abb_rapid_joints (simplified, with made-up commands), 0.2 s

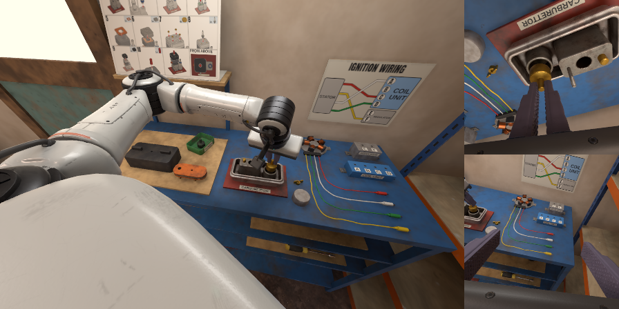R joints 24 65 33 141 -82 88 17, 382 -254 358, 73 47 -50, 57 -82 5, 128. L joints 89 47 -90 117 -120 88 -93, 514 213 108, 46 13 -88, -28 96 0, 10. Torso joints 369. Base. Head 42 43. Camera 132 55 494, 54 49 -68, 67 -74 0
T_ROB_R: MoveAbsJ [23.6,64.9,33.2,140.6,-82.1,88.3,16.7], v10, fine, tool0;
T_ROB_R: g_MoveTo 128.0;
T_ROB_L: MoveAbsJ [88.8,47.1,-90.2,117.3,-119.5,87.7,-92.9], v10, fine, tool0;
T_ROB_L: g_MoveTo 9.9;
Set_torso [369.4];
Set_base [0.0,0.0,0.0];
Set_head [42.0,42.9];

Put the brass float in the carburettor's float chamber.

T_ROB_L: MoveAbsJ [87.8,46.9,-91.0,117.5,-121.3,87.1,-92.2], v50, fine, tool0;
T_ROB_L: g_MoveTo 7.1;
Set_base [0.0,0.1,0.0];
